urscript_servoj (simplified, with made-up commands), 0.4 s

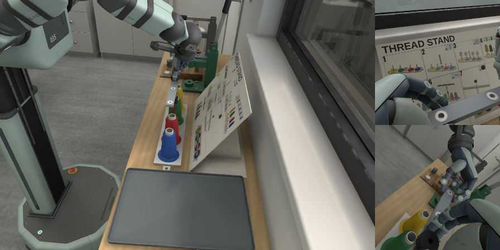R joints 124 10 31 84 -11 -44 -64, 499 0 1008, -18 1 -98, 6 100 0, 22, tips 12 22 105, 20 56 105, 6 56 106, -8 34 55. L joints 129 51 24 120 -4 8 -19, 499 134 990, -1 -71 -70, -100 1 1, 22, tips 12 -22 104, 20 -57 105, 6 -57 105, -8 -34 55. Torso joints 754. Base. Camera 559 -787 1430, -1 78 -62, 100 6 7
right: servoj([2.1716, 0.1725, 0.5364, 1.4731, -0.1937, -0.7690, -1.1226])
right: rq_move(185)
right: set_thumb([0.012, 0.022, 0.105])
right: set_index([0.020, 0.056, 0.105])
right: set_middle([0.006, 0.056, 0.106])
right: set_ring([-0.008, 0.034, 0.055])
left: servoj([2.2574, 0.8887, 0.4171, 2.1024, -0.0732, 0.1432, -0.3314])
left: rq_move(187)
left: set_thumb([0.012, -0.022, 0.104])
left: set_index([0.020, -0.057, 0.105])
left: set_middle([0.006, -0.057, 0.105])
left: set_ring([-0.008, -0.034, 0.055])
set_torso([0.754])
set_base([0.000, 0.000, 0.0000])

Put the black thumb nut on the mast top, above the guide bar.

right: servoj([2.3471, 0.2202, 0.6234, 1.9107, 0.1783, -0.0196, -0.4278])
right: rq_move(237)
right: set_thumb([0.015, 0.042, 0.098])
right: set_index([0.019, 0.047, 0.103])
right: set_middle([0.005, 0.048, 0.102])
right: set_ring([-0.008, 0.034, 0.052])
left: servoj([2.2549, 0.8889, 0.4170, 2.0995, -0.0749, 0.1409, -0.3325])
left: set_thumb([0.012, -0.023, 0.104])
left: set_index([0.020, -0.056, 0.106])
left: set_ring([-0.008, -0.034, 0.056])
set_base([0.000, 0.000, -0.0001])
